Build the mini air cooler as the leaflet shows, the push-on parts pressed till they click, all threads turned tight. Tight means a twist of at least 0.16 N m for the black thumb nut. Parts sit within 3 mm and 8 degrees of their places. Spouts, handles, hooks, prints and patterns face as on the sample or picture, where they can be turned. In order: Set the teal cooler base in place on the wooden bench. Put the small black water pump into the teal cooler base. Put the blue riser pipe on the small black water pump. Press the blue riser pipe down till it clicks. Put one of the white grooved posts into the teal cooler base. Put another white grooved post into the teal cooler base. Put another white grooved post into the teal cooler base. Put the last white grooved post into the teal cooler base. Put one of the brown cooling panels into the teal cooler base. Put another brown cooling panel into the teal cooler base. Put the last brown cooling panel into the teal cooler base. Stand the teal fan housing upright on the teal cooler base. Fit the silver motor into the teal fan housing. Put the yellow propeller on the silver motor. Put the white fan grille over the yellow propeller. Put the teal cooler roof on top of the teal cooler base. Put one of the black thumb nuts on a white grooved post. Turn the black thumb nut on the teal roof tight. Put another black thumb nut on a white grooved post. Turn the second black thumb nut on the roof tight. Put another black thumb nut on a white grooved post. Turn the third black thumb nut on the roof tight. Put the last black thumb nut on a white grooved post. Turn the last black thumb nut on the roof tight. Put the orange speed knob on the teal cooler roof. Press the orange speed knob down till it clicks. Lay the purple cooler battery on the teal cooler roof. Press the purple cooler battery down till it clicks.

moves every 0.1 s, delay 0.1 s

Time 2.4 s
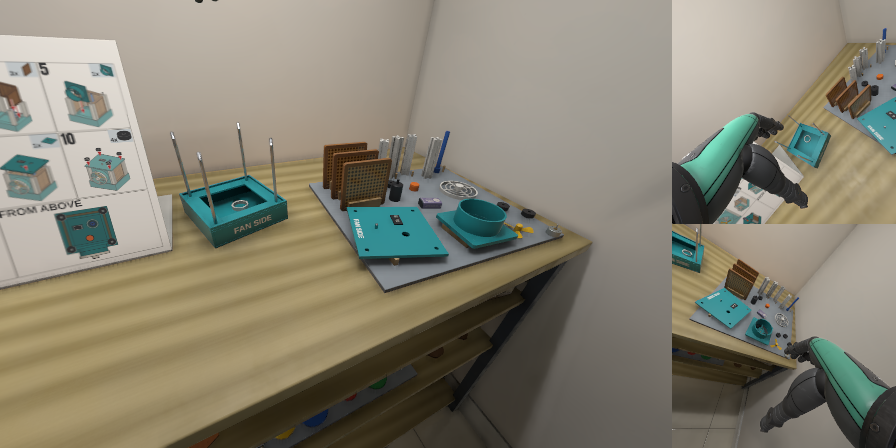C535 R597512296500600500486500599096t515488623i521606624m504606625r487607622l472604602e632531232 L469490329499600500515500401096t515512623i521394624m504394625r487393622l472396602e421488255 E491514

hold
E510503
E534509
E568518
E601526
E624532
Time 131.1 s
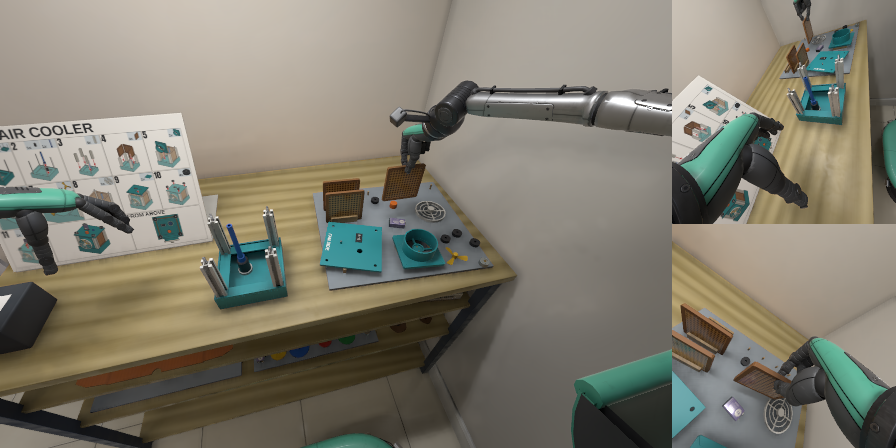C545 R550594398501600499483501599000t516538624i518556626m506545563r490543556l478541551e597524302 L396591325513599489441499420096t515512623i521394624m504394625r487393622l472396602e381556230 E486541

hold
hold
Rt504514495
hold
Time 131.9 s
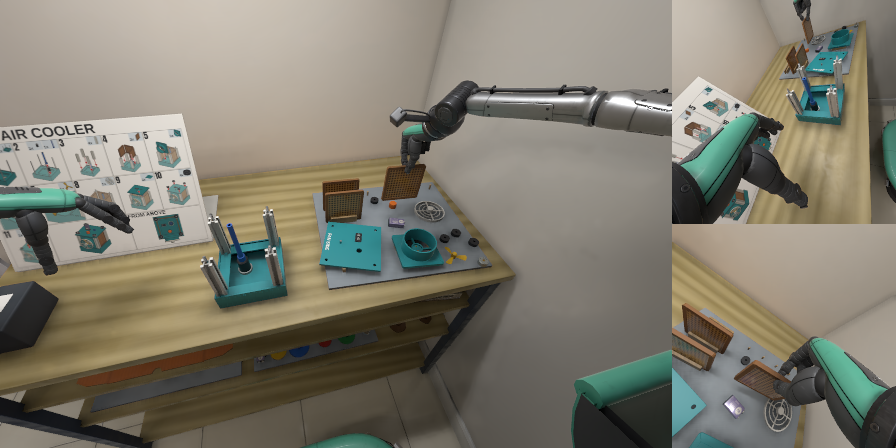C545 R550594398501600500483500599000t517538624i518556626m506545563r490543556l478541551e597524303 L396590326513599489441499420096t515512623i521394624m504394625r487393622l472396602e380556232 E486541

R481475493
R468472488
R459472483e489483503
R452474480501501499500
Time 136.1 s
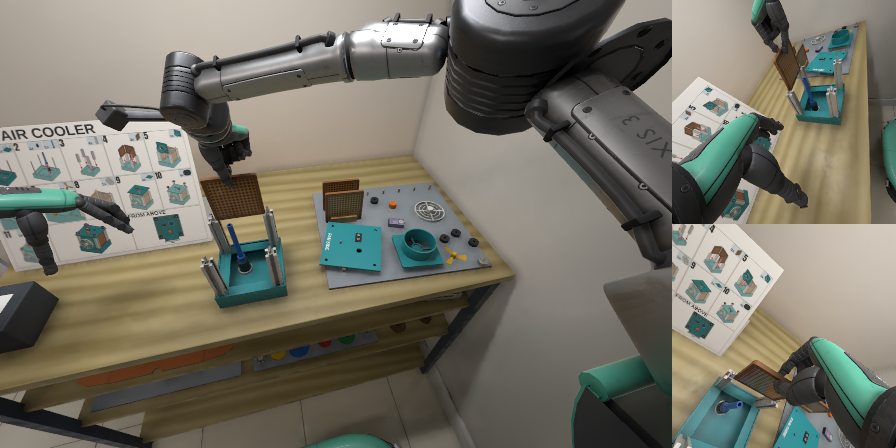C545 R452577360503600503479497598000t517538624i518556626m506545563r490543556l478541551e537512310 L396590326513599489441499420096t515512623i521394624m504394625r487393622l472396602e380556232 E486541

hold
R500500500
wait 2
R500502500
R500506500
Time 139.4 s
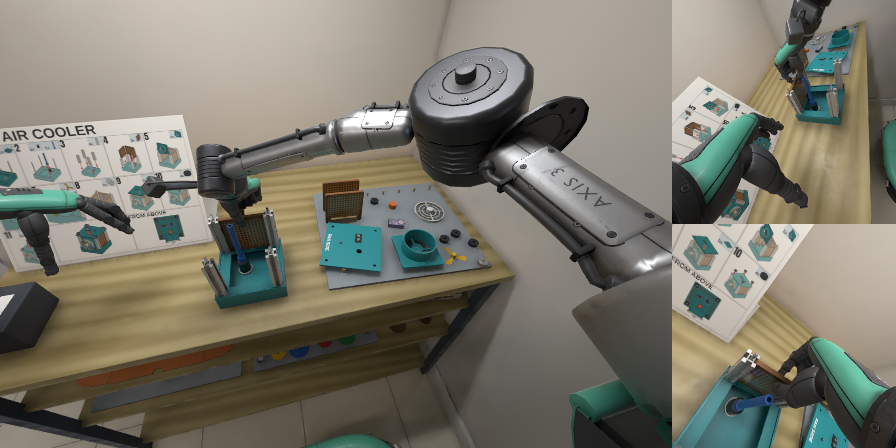C545 R451604360502600504479497598003t516534624i517559626m506545563r490543556l478541551e534527312 L396591326513599489441499420096t515512623i521394624m504394625r487393622l472396602e380557232 E486541

Rt499497500m500499508r500498506l501498506
Ri499501499m500500505r500499505
Rm500501504r500500504l500500503
Rm500500502r500500502l500500502
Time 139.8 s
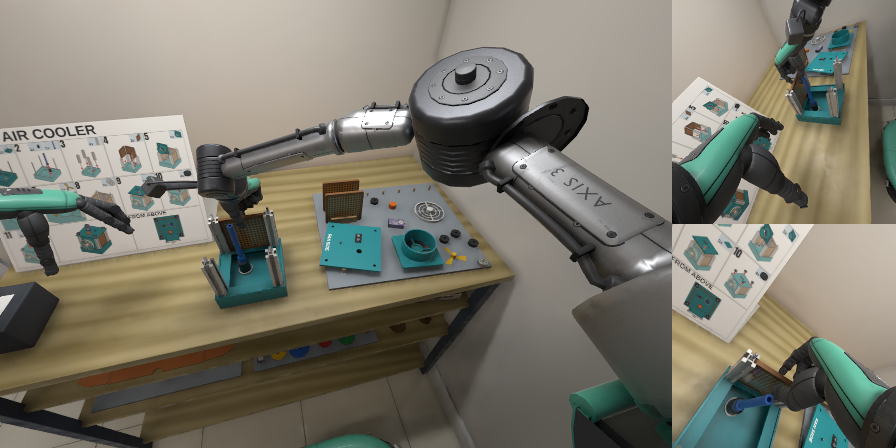C545 R451604360502600504479497598007t516531624i516563626m506544570r490541562l479539556e534527312 L396591326513599489441499420096t515512623i521394624m504394625r487393622l472396602e380557232 E486541

R500497500m500500502r500500502l500500502
R500494500m500500502
R503488501m500500502
R507483503r500499501
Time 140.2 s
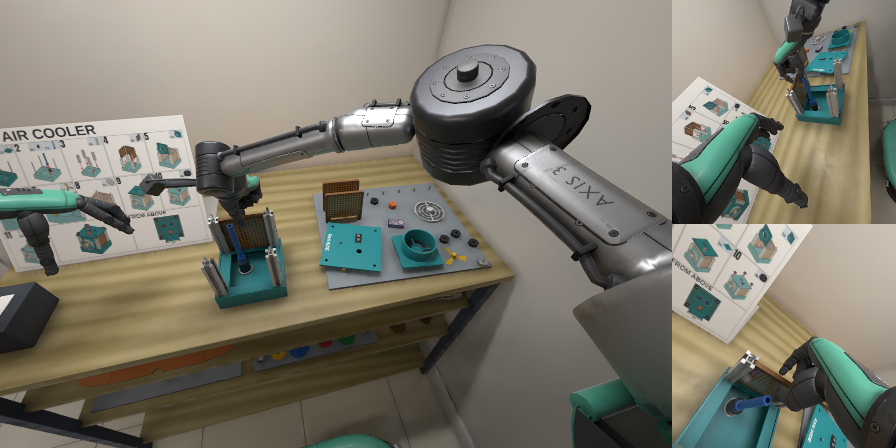C545 R451602360502600504479497598008t515531624i516563625m506544573r490541565l478539559e534526312 L396591326513599489441499420096t515512623i521394624m504394625r487393622l472396602e380557232 E486541

R516478508e517484502
R526476514
R537476520499501500500
R544478524
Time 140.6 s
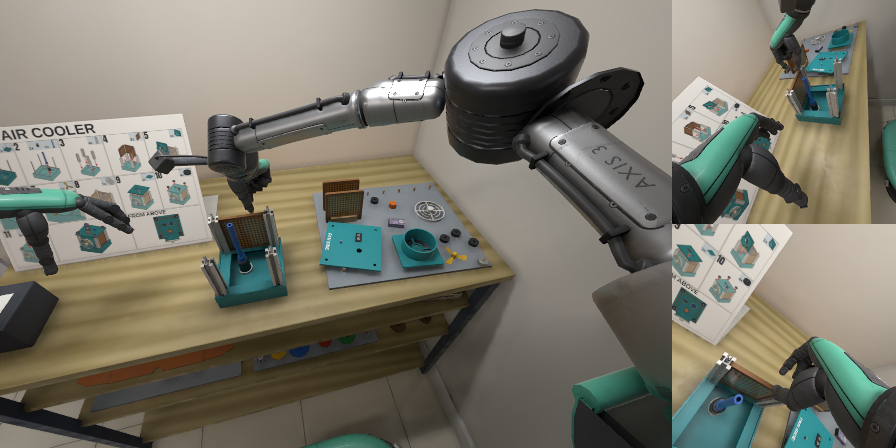C545 R459593364502600504479497598008t515531624i516563625m506544574r490540566l478539559e540521313 L396590326513599489441499420096t515512623i521394624m504394625r487393622l472396602e380556232 E486541

R549481526499501501500e542490502
R550485527499501501500e539491500
R550490527e537496499
R549499527499501500500e534501498
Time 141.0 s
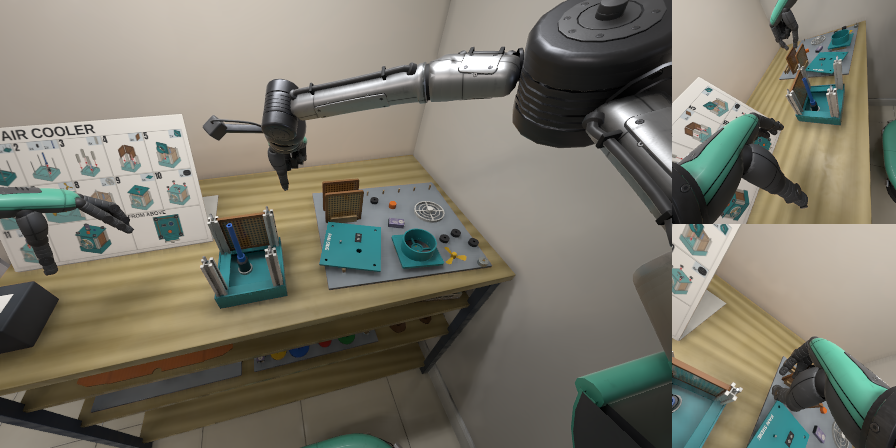C545 R478586374501600502481498598008t515531624i516563625m506544574r490540566l478539559e556517314 L396590326513599489441499420096t515512623i521394624m504394625r487393622l472396602e380556232 E486541

R550505527e532505498
R550510528499501500500e529507497
R548516526
R542522523499501501500
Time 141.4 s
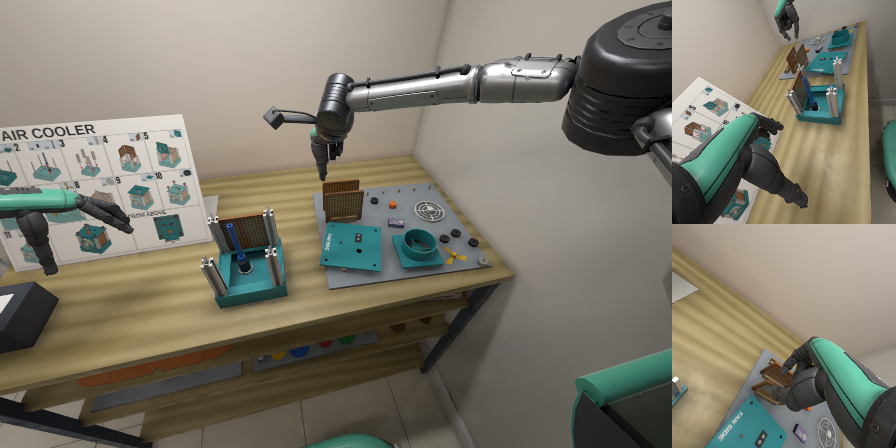C545 R498589385501600501482499598008t515531624i516563625m506544574r490540566l478539559e569518313 L396590326513599489441499420096t515512623i521394624m504394625r487393622l472396602e380556232 E486541

R533527518
R521530512
R511529506
R504522502
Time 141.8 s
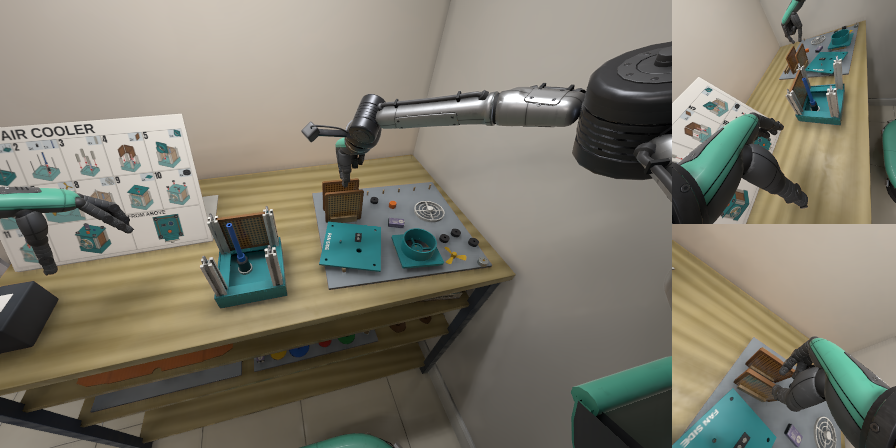C545 R509598391500600500483500598008t515531624i516563625m506544574r490540566l478539559e575524313 L396590326513599489441499420096t515512623i521394624m504394625r487393622l472396602e380556232 E486541

R501513500
Re497499501
R500501500
hold
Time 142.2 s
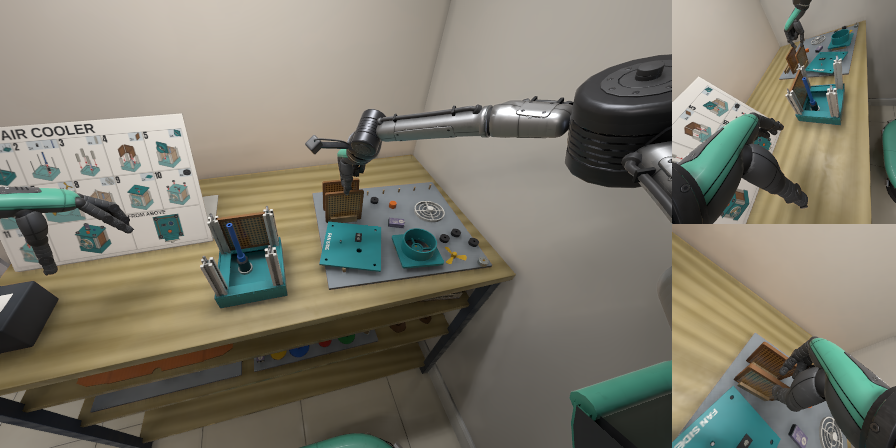C545 R510605391500600500483500598008t515531624i516563625m506544574r490540566l478539559e575527314 L396590326513599489441499420096t515512623i521394624m504394625r487393622l472396602e380556232 E486541

hold
R500501500
R500503499
R500506499
R500509499
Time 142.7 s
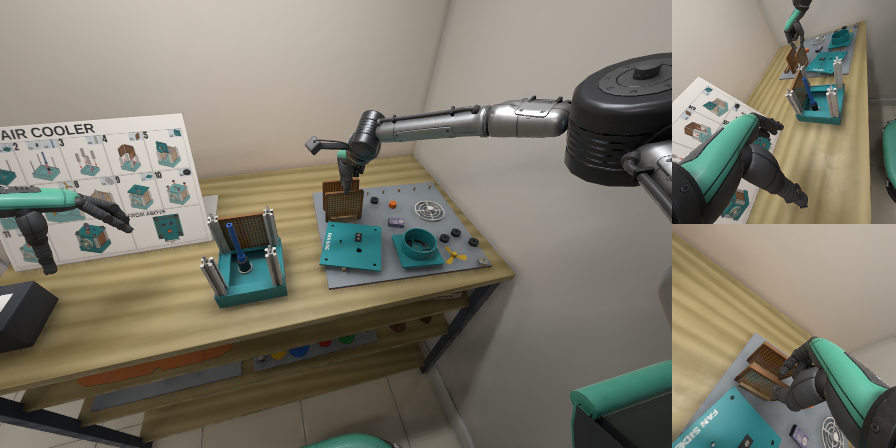C545 R510605391500600500483500598008t515531624i516563625m506544574r490540566l478539559e575527314 L396590326513599489441499420096t515512623i521394624m504394625r487393622l472396602e380556232 E486541

R500510500
R499510499
R499507499
R500504500
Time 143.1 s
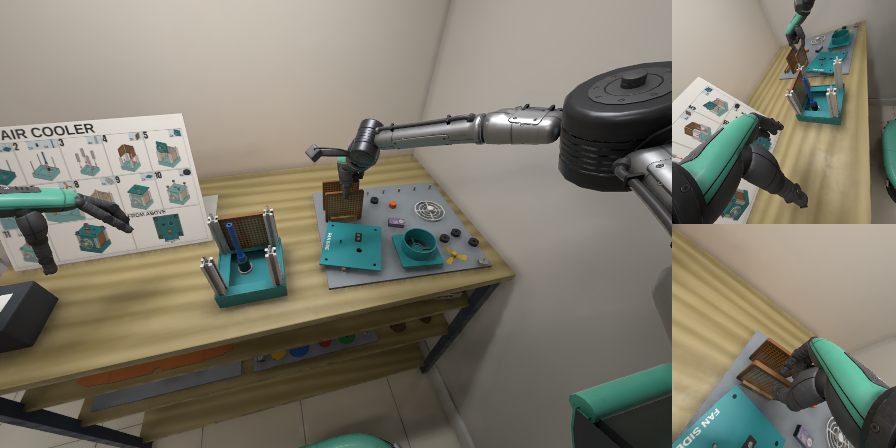C545 R510609391500600500483500598008t515531624i516563625m506544574r490540566l478539559e574529314 L396590326513599489441499420096t515512623i521394624m504394625r487393622l472396602e380556232 E486541

R500501500
hold
Rt500502500i500499500
Rt500505500i500497500
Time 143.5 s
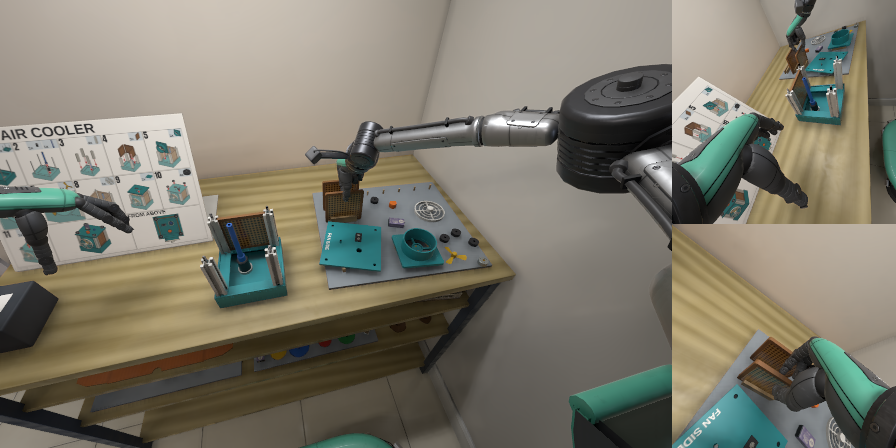C545 R510610391500600500483500598008t515531624i516563625m506544574r490540566l478539559e574529314 L396590326513599489441499420096t515512623i521394624m504394625r487393622l472396602e380556232 E486541

hold
Rt500504500i500497500
Rt499504500i500497500
Rt499504500i500497500
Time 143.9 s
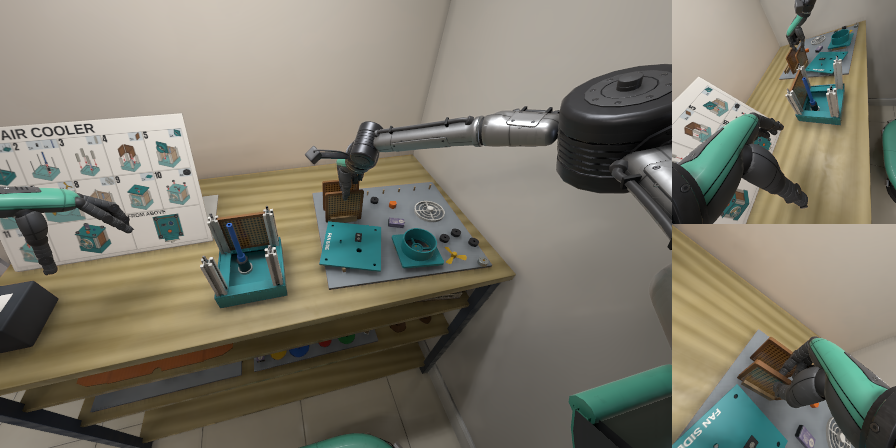C545 R510610391500600500483500598001t516536624i516560625m506544574r490540566l478539559e574529314 L396590326513599489441499420096t515512623i521394624m504394625r487393622l472396602e380556232 E486541

Rt499504500i500496500
Rt500501500i500499500
Rt501505498i501495498m500500499r500500499
Rt502511496i502490496m500500497r500500497l500500498
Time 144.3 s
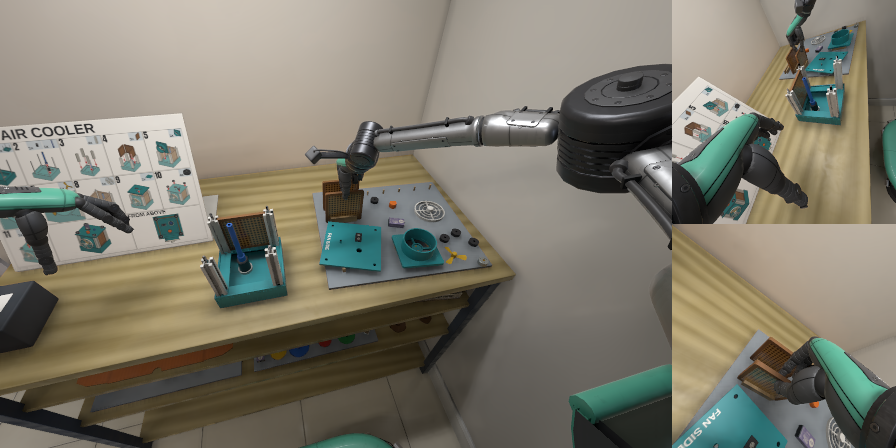C545 R510610391500600500483500598000t515538625i516558626m506544574r490540566l478539559e574529314 L396590326513599489441499420096t515512623i521394624m504394625r487393622l472396602e380556232 E486541

R501499500t501514495i502487495l501500497
R500494500t501513495m500500497r500500497
R500488500m500500497r500500497l501501498
R500484500m500500497r500500497l501500498
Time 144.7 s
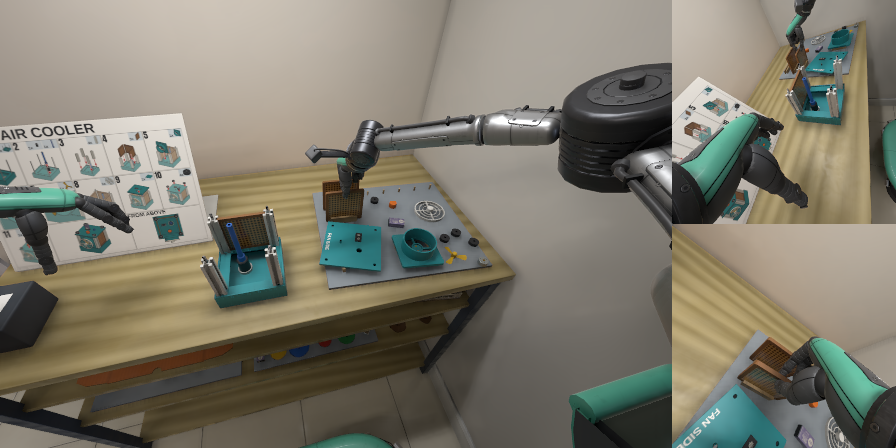C545 R510609391500600500483500598000t515540624i516557625m506544570r490540562l479540556e574529314 L396590326513599489441499420096t515512623i521394624m504394625r487393622l472396602e380556232 E486541

R500484500m500500497r500500497l500500498
R500489500
Rm500500497r500501497l500500498
hold
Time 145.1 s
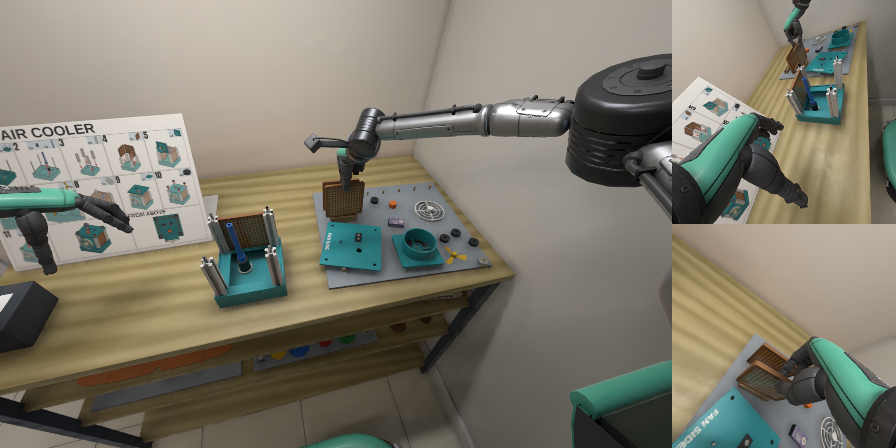C545 R510604391500600501483500598000t515540624i516557625m507544567r490540559l479540554e575527314 L396590326513599489441499420096t515512623i521394624m504394625r487393622l472396602e380556232 E486541

Rm500500497l500501498
hold
R500497499m500501498r499501499
R500492499500499500500
R497485497500497500500r500501499l500501499e501491499
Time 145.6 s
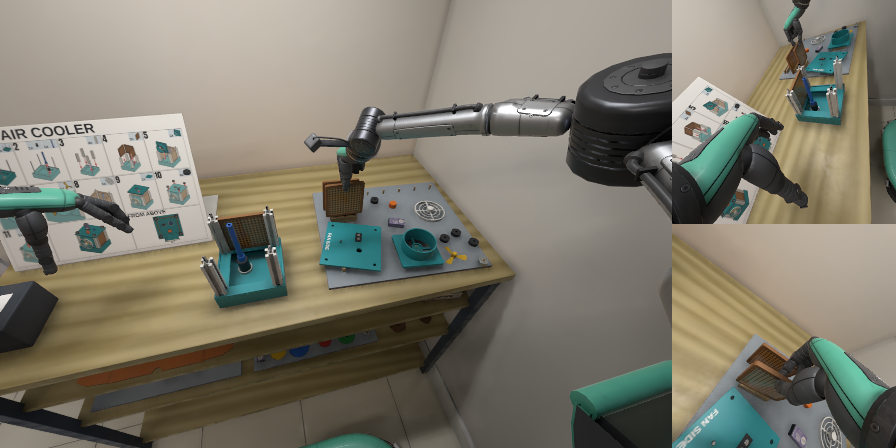C545 R510603391500600500483500598000t515540624i516557625m507545563r490541557l478541552e575527314 L396590326513599489441499420096t515512623i521394624m504394625r487393622l472396602e380556232 E486541

R493478495499495500500e501487498
R486474490499491500500
R480472486499486500500t502512496r499502499
R475474482499483500500
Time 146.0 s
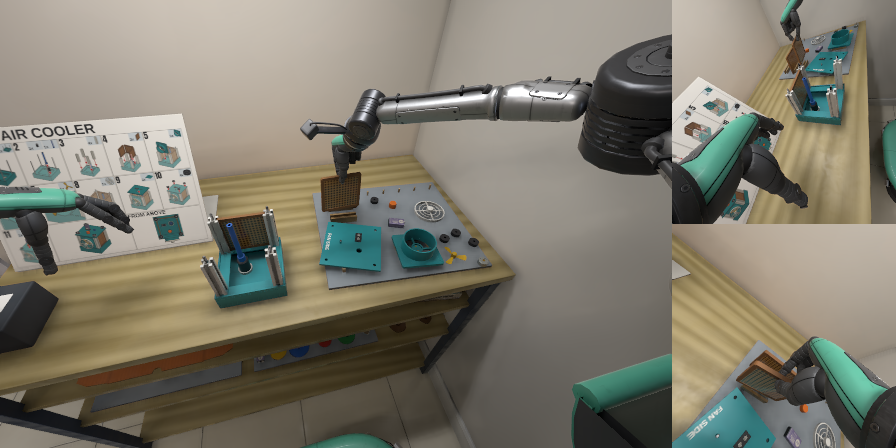C545 R506595389500600500474500596000t515540624i516557625m507545563r490542556l478542551e576523313 L396590326513599489441499420096t515512623i521394624m504394625r487393622l472396602e380556232 E486541

R473475480498481500500
R472477479498480501500
R471477479498479501500
R471477479498479501500e494494500
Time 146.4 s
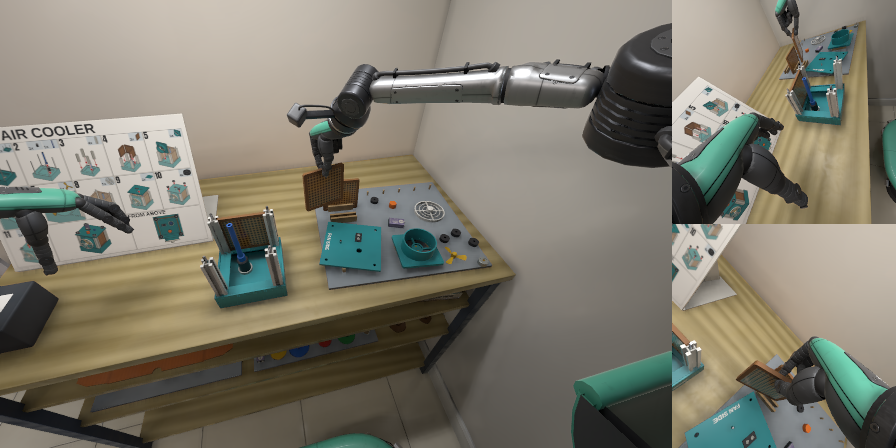C545 R495585381500600498449502586000t515539624i516557625m507545563r490543555l478542551e576520312 L396590326513599489441499420096t515512623i521394624m504394625r487393622l472396602e380556232 E486541

R470477479498480501500
R471476479499480501500
R471479479499480500500
R471480479499480501500
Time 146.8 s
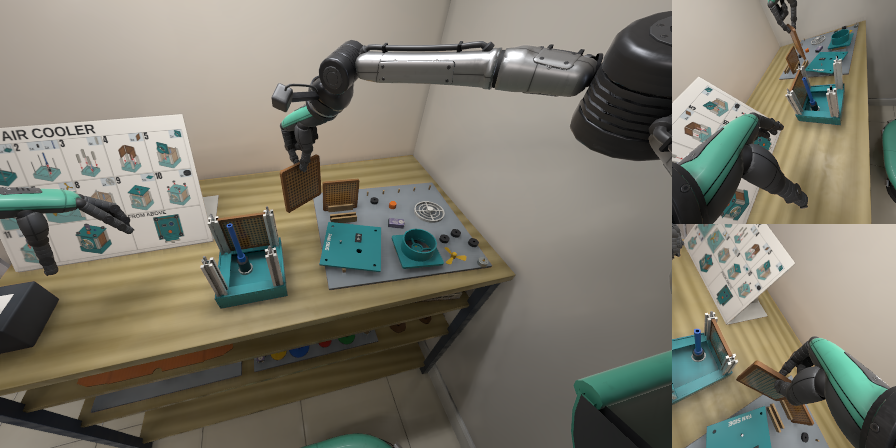C545 R484576372501600496427503568000t515539624i516557625m507545563r490543555l478542551e573519313 L396590326513599489441499420096t515512623i521394624m504394625r487393622l472396602e380557232 E486541

R470482478499480501500
R469485477499480501500
R468489477500479501500e480502504
R468491477501479501500e478502503
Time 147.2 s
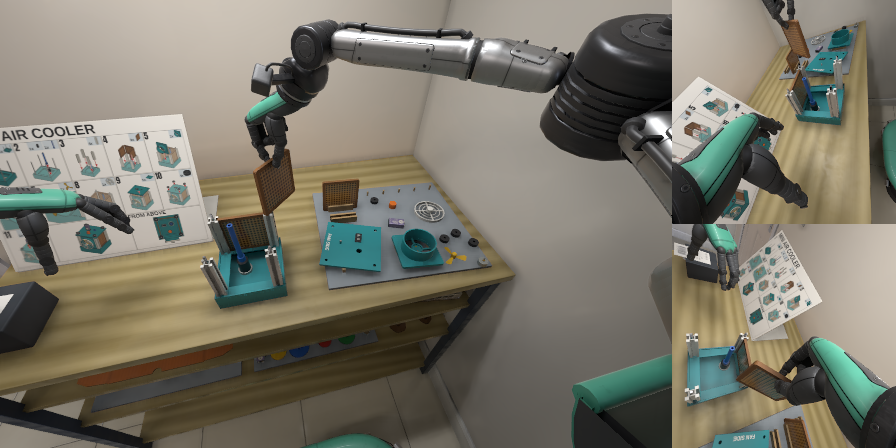C545 R471569363501600495411504545000t515539624i516557625m507545563r490543555l478542551e567520314 L396590326513599489441499420096t515512623i521394624m504394625r487393622l472396602e380557232 E486541

R468493476501480501500e478502502
R468493476501480501500
R468493476501480501500
R467493476501480502500
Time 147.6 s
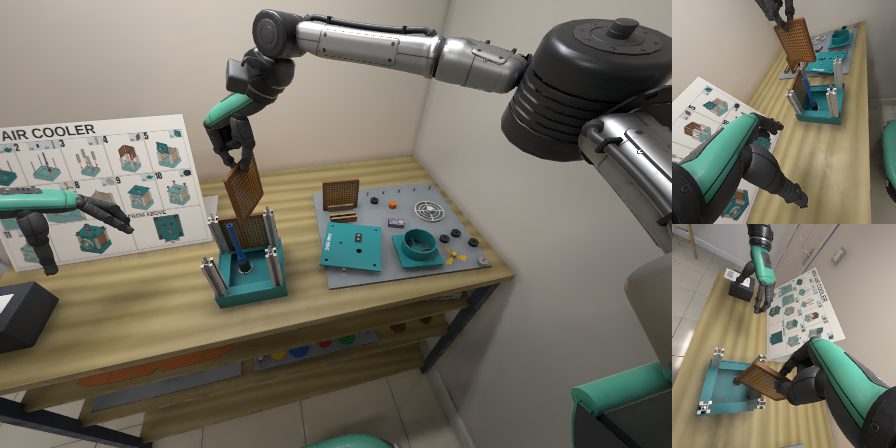C545 R460567355502600497402502522000t515539624i516557625m507545563r490543555l478542551e558521315 L396590326513599489441499420096t515512623i521394624m504394625r487393622l472396602e380557232 E486541

R467494476501480502500
R470498478501481501500
R473505480501484501500
R480514485501488501500e480509498
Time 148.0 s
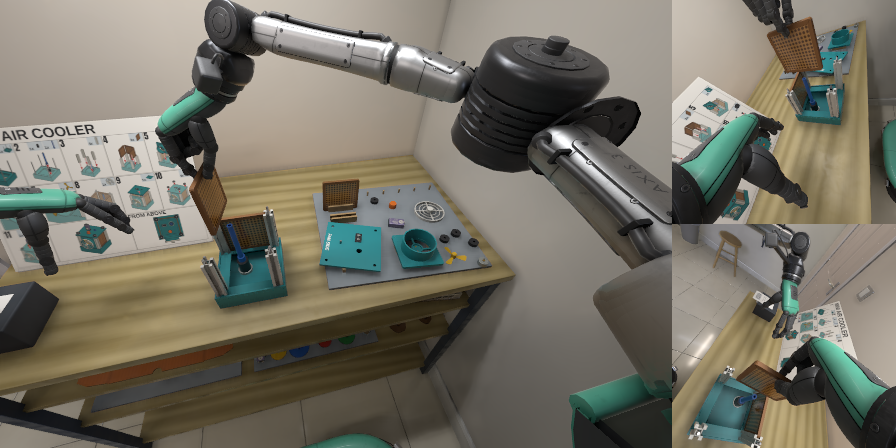C545 R446565345501600499400501491000t515539624i516557625m507545563r490543555l478542551e546524315 L396590326513599489441499420096t515512623i521394624m504394625r487393622l472396602e380557232 E486541

R487522490501492501500e488510499
R494524496e495509500
R498520498
R500513499500500500500
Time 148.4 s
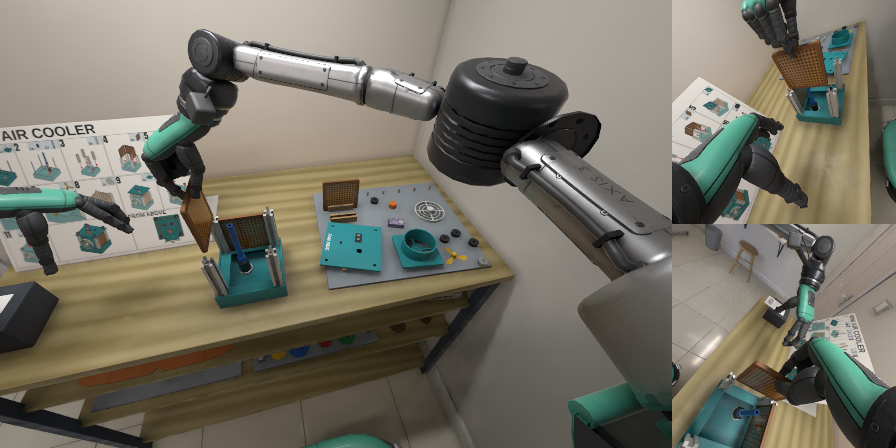C545 R441573341500600500402500482000t515539624i516557625m507545563r490543555l478542551e540528314 L396590326513599489441499420096t515512623i521394624m504394625r487393622l472396602e380556232 E486541

R501505500
hold
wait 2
R500500500500499501500
R499500501500499502500
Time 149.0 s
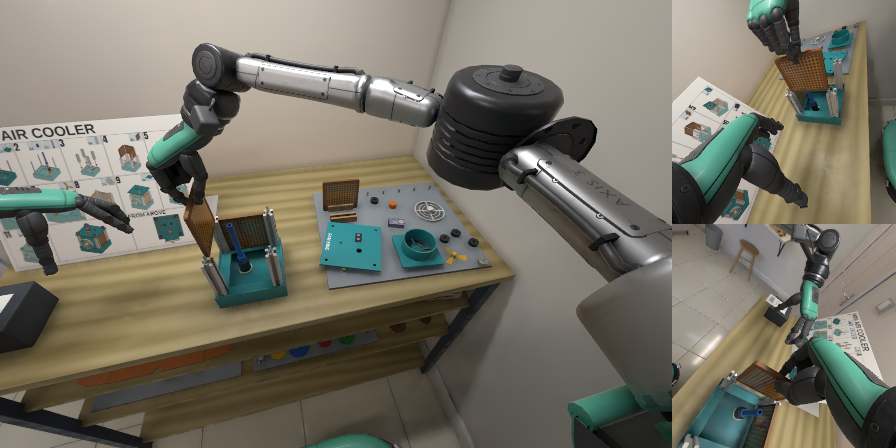C545 R441576341500600500402500481000t515539624i516557625m507545563r490543555l478542551e540529314 L396590326513599489441499420096t515512623i521394624m504394625r487393622l472396602e380556232 E486541

hold
hold
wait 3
R500501499
R500502500
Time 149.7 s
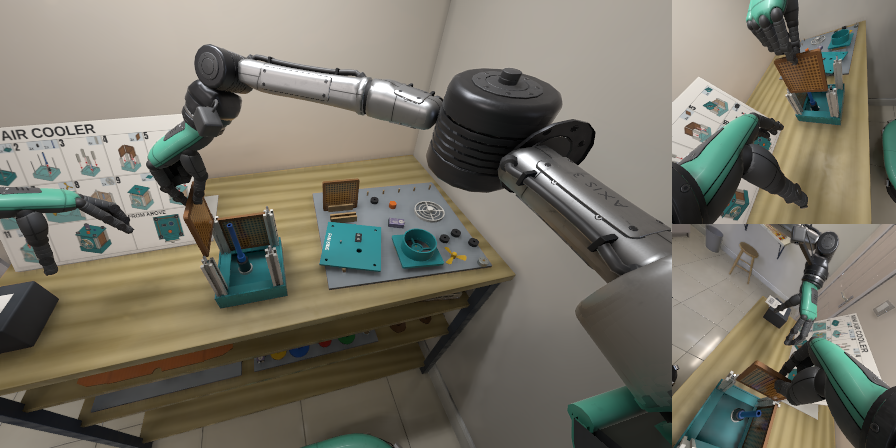C545 R440576342498600500402498480000t515539624i516557625m507545563r490543555l478542551e540530314 L396590326513599489441499420096t515512623i521394624m504394625r487393622l472396602e380556232 E486541

R501504500
R500504500
R500504499
R500502500
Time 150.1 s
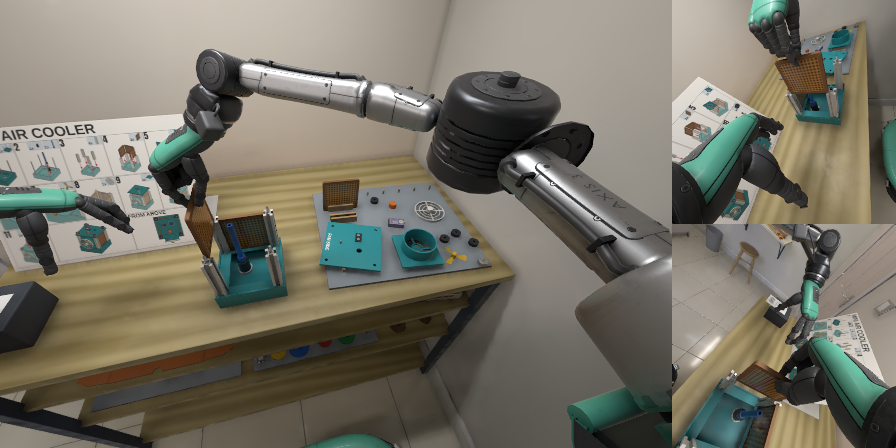C545 R440577342498600500402498481000t515539624i516557625m507545563r490543555l478542551e540531315 L396590326513599489441499420096t515512623i521394624m504394625r487393622l472396602e380556232 E486541

R501501500
hold
hold
hold
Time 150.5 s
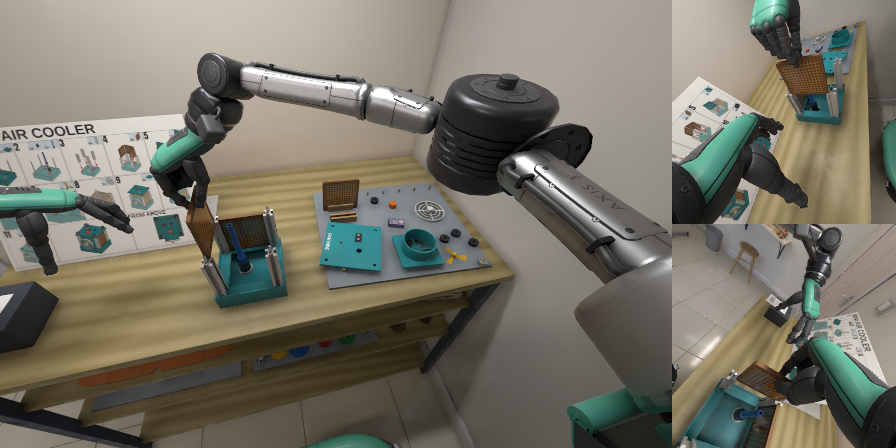C545 R440578342498600500402498480000t515539624i516557625m507545563r490543555l478542551e540531315 L396590326513599489441499420096t515512623i521394624m504394625r487393622l472396602e380556232 E486541

R500502500
R500506500
R500512499
R500516499
R500522500
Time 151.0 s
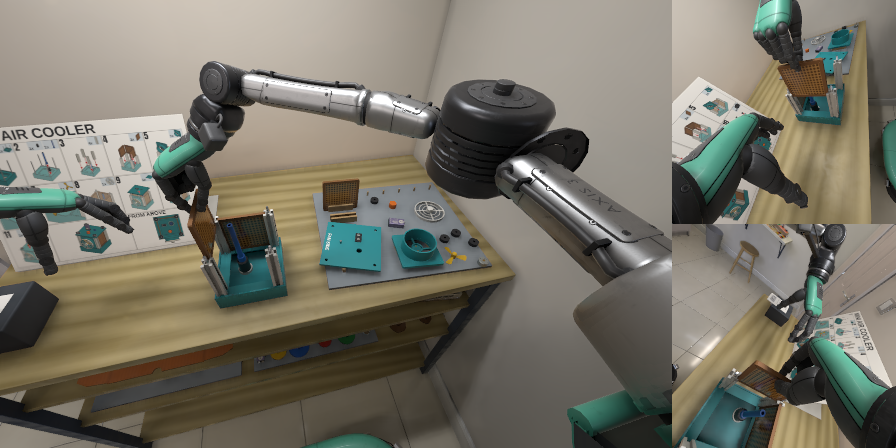C545 R440581341498600500402498480000t515539624i516557625m507545563r490543555l478542551e540532315 L396590326513599489441499420096t515512623i521394624m504394625r487393622l472396602e380556232 E486541

R500526500
R500528499
R500528499e500511499
R500526500
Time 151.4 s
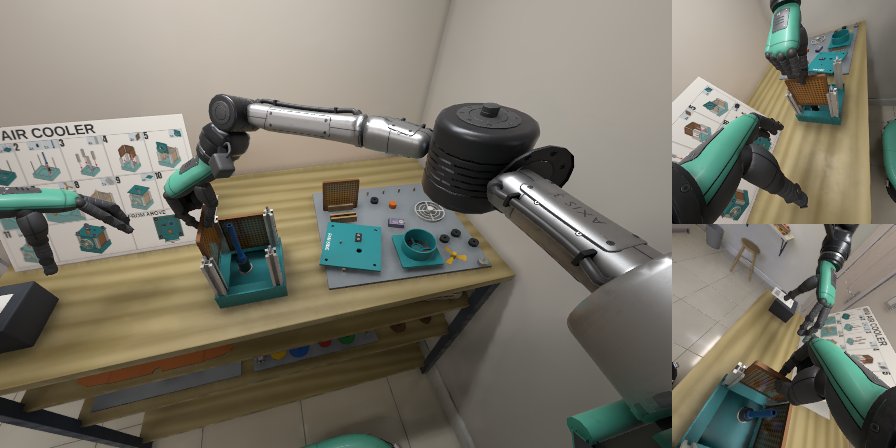C545 R440591341498600499402498480000t515539624i516557625m507545563r490543555l478542551e540537315 L396590326513599489441499420096t515512623i521394624m504394625r487393622l472396602e380556232 E486541

R501524500
R501519500
R500515500
R500511500
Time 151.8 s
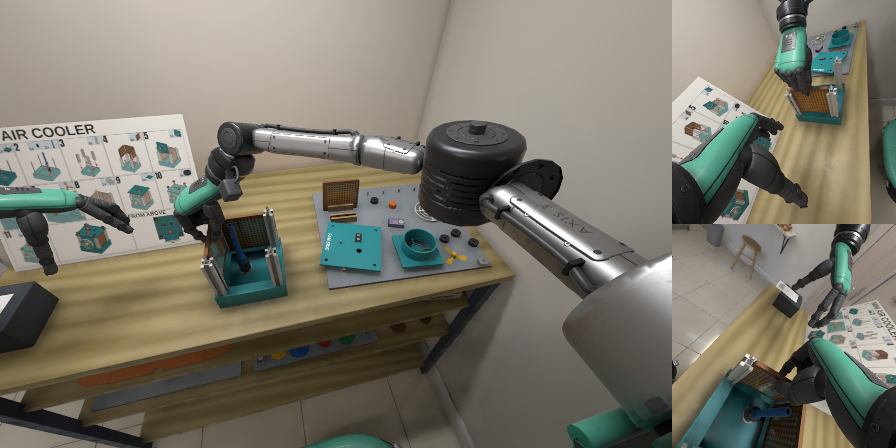C545 R440600341498600499402498480000t515539624i516557625m507545563r490543555l478542551e540542314 L396590326513599489441499420096t515512623i521394624m504394625r487393622l472396602e380556232 E486541

R500507500
R500504500
hold
R500501499
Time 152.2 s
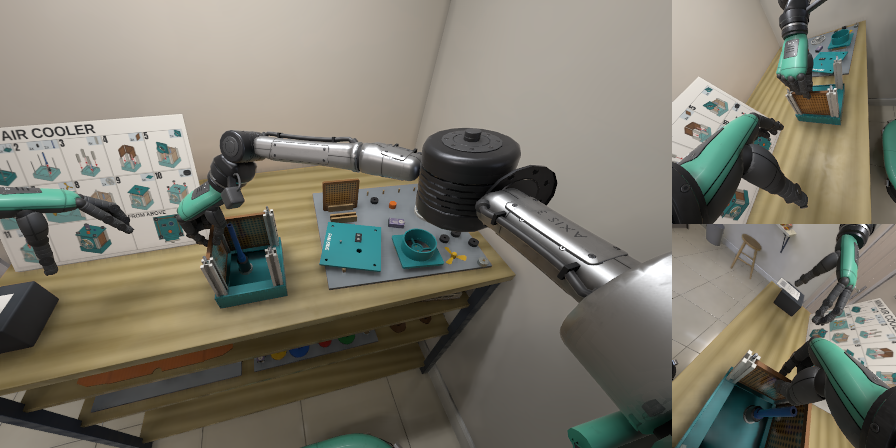C545 R440603341498600500402498480000t515540624i516557625m507545563r490543555l478542551e539544314 L396590326513599489441499420096t515512623i521394624m504394625r487393622l472396602e380556232 E486541

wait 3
Rt501506498i501494498
Rt499500500i500499500
Rt500499500i500501500
Rt500499500i500502500
Rt501498500i500502500
Rt500497500i499503500
Rt500496500i499503500
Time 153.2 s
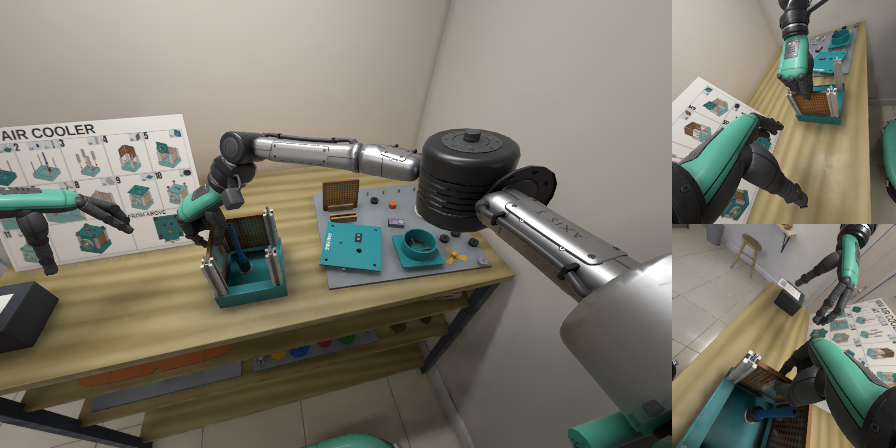C545 R440604341498600500402498480001t515537624i516560625m507545563r490543555l478542551e539544314 L396590326513599489441499420096t515512623i521394624m504394625r487393622l472396602e380557232 E486541

Rt500495500m500500503r500499502l500499501
Rt500496500m500499506r500498506l501498505
Ri500501500m500499504r500498504l500499504
R500498500t500498500m500499506r500499506l501498504
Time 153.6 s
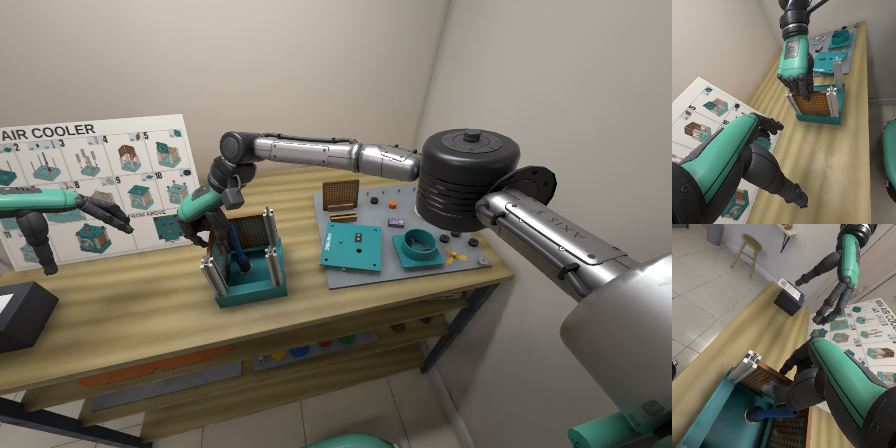C545 R440604341498600500402498480007t515532624i515563625m507544567r490542559l478540554e539544314 L396590326513599489441499420096t515512623i521394624m504394625r487393622l472396602e380556232 E486541

R500494500m499500505r500499505l501499504
R501486500m499500505r500499505l501499504
R501477501r500500502l500500502
R504471504499502500500m500500502r500500501l500500501e507483502
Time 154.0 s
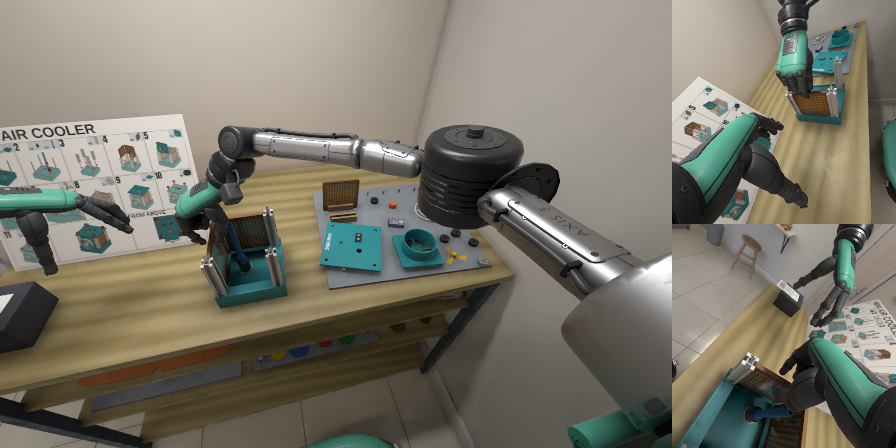C545 R441600341498600500402498480008t515530624i515563625m506544573r490540565l479539559e539543314 L396590326513599489441499420096t515512623i521394624m504394625r487393622l472396602e380556232 E486541

R508469508499506500500
R516474515498510501500
R522481521497514502500
R528489526497518502500
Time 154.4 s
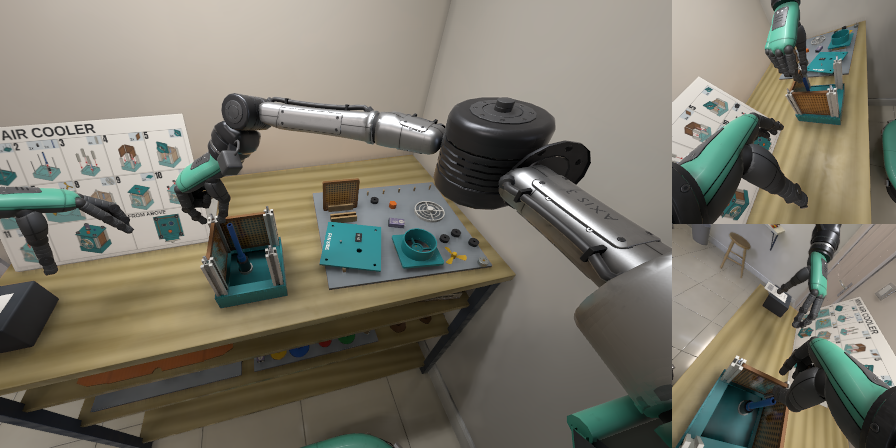C545 R445589345497600498401497490008t515530624i515563625m506544574r490540566l478539559e544536315 L396590326513599489441499420096t515512623i521394624m504394625r487393622l472396602e380556232 E486541

R530493528497520501500
R531496529497521501500e528491501
R531497529497521502500e527491500
R532496529497520502500e526491499
